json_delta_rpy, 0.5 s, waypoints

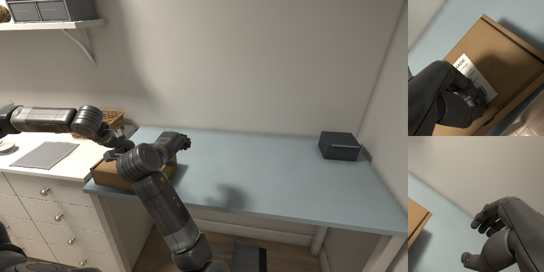R 525 -203 168, 53 -4 -85, 85 4 53, 40, tips 15 19 125, 21 74 125, 4 75 125, -13 75 122, -27 77 109. L 519 -12 87, -16 3 -99, -97 18 16, 0, tips 14 -40 124, 21 -49 125, 4 -50 125, -12 -50 122, -28 -90 109. Base. Camera 9 -476 567, 82 28 -50, 30 -95 -4

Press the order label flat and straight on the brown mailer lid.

{"right": {"position": {"x": 0.4, "y": 0.2, "z": -0.5}, "grip": 0.41, "thumb": {"thumb_x": 0.1, "thumb_y": -0.7, "thumb_z": 0.0}, "index": {"index_x": 0.0, "index_y": -0.4, "index_z": -0.1}, "little": {"little_x": -0.1, "little_y": 0.1, "little_z": 0.0}}, "left": {"position": {"x": -7.9, "y": 0.1, "z": 21.3}, "rotation": {"roll": 0.3, "pitch": 0.6, "yaw": -0.2}, "thumb": {"thumb_x": 0.7, "thumb_y": -3.1, "thumb_z": -0.9}, "index": {"index_x": 0.1, "index_y": -0.2, "index_z": -0.8}, "middle": {"middle_x": 0.0, "middle_y": 0.4, "middle_z": -0.2}, "ring": {"ring_x": -0.1, "ring_y": -0.8, "ring_z": 0.0}, "little": {"little_x": 0.4, "little_y": -0.2, "little_z": 0.0}}, "base": {"forward": 0.0, "left": -0.1, "turn_left": 0.0}}
